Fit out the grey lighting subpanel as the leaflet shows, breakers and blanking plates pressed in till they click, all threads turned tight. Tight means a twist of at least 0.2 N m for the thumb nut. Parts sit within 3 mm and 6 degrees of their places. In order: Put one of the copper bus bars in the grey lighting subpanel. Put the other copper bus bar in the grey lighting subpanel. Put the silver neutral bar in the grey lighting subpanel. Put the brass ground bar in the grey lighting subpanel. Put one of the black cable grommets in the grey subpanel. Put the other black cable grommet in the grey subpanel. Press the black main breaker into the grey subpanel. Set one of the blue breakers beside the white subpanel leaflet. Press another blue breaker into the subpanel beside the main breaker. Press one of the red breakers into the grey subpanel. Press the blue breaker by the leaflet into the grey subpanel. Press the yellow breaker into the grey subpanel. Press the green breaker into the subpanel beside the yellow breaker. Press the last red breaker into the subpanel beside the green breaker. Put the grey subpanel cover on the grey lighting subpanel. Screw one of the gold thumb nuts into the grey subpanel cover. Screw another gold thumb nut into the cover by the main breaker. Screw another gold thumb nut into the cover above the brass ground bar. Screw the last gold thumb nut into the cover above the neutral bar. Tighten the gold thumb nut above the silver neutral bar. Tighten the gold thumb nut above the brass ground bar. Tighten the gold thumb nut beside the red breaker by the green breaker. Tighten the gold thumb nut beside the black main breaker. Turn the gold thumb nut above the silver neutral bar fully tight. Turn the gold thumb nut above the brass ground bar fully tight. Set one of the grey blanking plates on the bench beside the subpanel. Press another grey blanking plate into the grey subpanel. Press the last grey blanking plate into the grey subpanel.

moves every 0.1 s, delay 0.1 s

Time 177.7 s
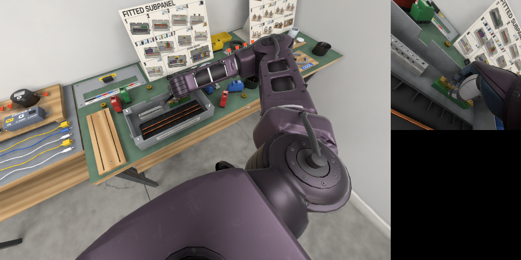C562 R474618354504600509455494589008t513528604i521548606m505549605r492535548l482534543e547553333

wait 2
R500501499t501505499i499497499m500497499
Rt499500500i500499500m500499500r501499501l500499501
Rt500498500i500502500m500502500
Rt500496500i500504500m500504500
Rt500492499i500511499m500509499r500500501l500500501
Rt500492500i499510499m500508500r500500502l501499503
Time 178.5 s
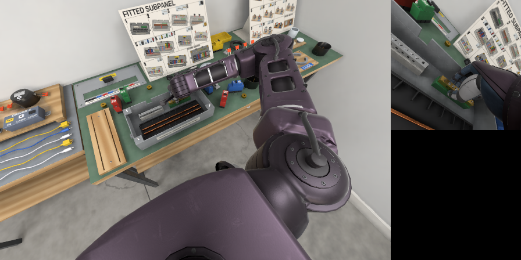C562 R474618354504600509455494589016t513524604i520552606m505553605r492534548l482534544e547553332

Rt500495500i499506500m500505500r499501504l500499502
R499499499t500500501r500499504l501498503
Rt500502500r500500502l500500504
Rr500500502l500501503
